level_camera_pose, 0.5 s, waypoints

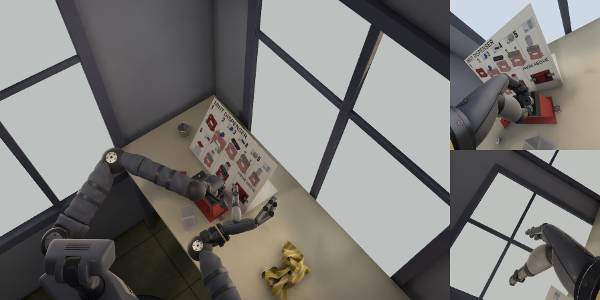R 85 1133 568, 31 -23 92, 95 0 -32, 96, tips 15 -12 123, 21 106 124, 4 106 125, -13 107 122, -28 104 102. L -36 1513 756, -1 100 0, -53 -1 -85, 18, tips 15 -30 124, 24 -64 126, 6 -61 125, -10 -41 57, -21 -41 51. Base. Camera 1686, 0 84 54, 100 0 0
R521783392531477592595500468096t500500500i500500500m500500500r500500500l500500500 L491878439499600500447499415018t500500500i500500500m500500500r500500500l500500500 B500500500

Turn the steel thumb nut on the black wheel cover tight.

L491878438499600500400499493003t501488496i498509497m500505498r500498499
